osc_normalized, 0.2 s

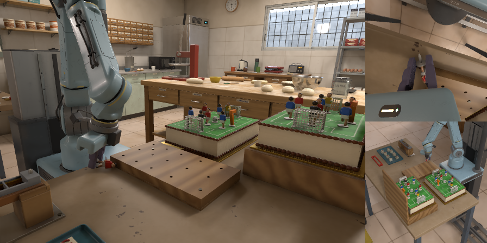R 324 -89 20, -22 -13 -97, -49 87 0, 21. Base. Camera 864 -382 286, -62 73 -27, 76 65 1

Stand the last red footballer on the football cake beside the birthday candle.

[0.010, 0.005, 0.072, 0.002, 0.002, 0.015, 0.65, 0.000, 0.000, 0.000]
